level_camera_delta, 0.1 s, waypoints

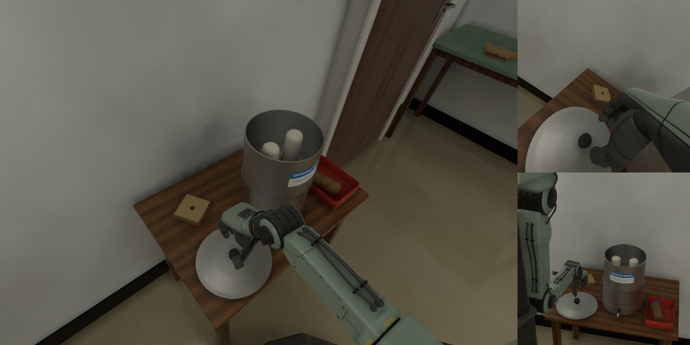R -10 690 361, 0 100 0, -61 0 79, 52, tips 19 21 148, 31 91 150, 8 92 150, -13 48 80. Base. Camera 1434, 5 74 67, 100 -7 0

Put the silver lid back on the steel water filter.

R499504500500500500499t500501500i500499500m500499500r500500500 B500500500
